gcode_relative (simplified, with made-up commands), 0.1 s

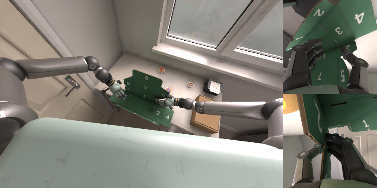R 456 -66 86, 26 89 -38, -95 31 8, 0, tips 0 -18 142, 23 -3 144, 0 -3 143, -23 -3 143. L 452 195 116, 0 -35 -94, 89 43 -15, 47, tips 0 38 145, 23 -27 146, 0 -27 146, -23 -28 146. Base. Head 7 61. Camera 117 6 755, 48 6 -88, 12 -99 0

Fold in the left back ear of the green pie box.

T2 G91 G1 X7.8 Y7.5 Z-1.6 A-1.8 B-0.7 C-3.6 S40.0
T2 M100 (thumb) 0.0 3.3 0.0
T2 M100 (index) 0.0 -2.5 1.0
T2 M100 (ring) 0.0 -1.5 0.0
